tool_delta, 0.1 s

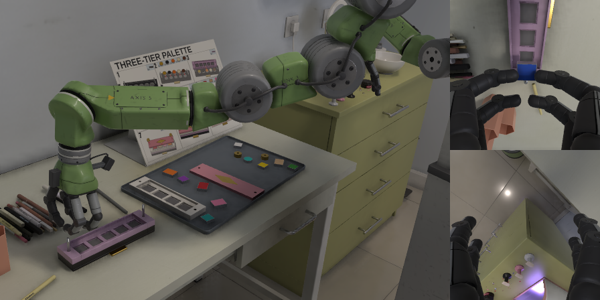R 424 511 1521, 0 100 0, -100 0 -2, 126, tips 18 -74 147, 18 74 147, -18 74 147, -18 -74 147. L -265 614 863, -7 99 -9, 73 -1 -68, 18, tips 18 18 130, 18 -16 131, -18 -12 129, -18 12 129. Base. Camera 695, 3 44 90, 100 -6 0

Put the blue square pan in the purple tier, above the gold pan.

R500500500 L497500520500499501485t500497499i500503499m500499500r500501500
